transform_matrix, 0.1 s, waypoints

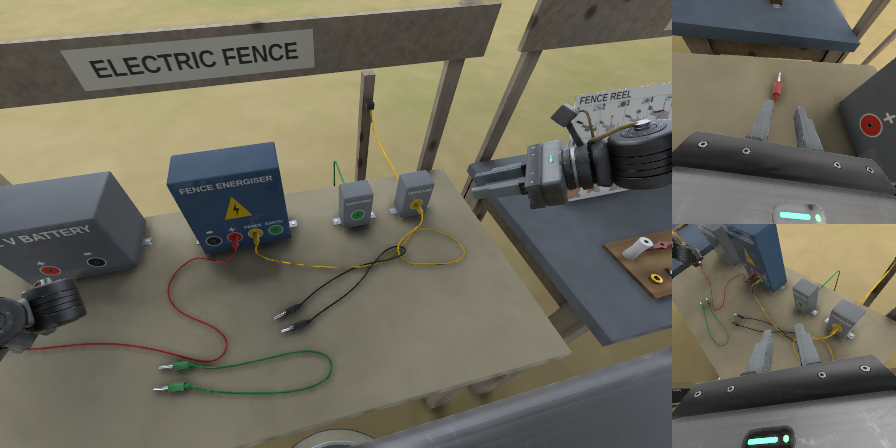R 458 -372 299, 51 64 -57, 79 -62 0, 30. L 518 557 68, 22 81 -55, 96 -27 0, 30. Base. Camera 125 -19 680, 62 -16 -77, -25 -97 0
right matrix: 0.354 0.787 0.505 0.458 0.453 -0.617 0.644 -0.372 0.818 0.001 -0.575 0.299; gripper: 0.030
left matrix: 0.151 0.963 0.221 0.518 0.528 -0.268 0.806 0.557 0.836 -0.005 -0.549 0.068; gripper: 0.030
base: 0.000 0.000 0.000

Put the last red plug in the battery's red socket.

right matrix: 0.356 0.783 0.510 0.458 0.447 -0.622 0.642 -0.372 0.820 -0.001 -0.572 0.298
left matrix: 0.119 0.977 0.175 0.512 0.535 -0.212 0.818 0.582 0.836 -0.004 -0.548 0.049
base: 0.000 0.000 -0.001
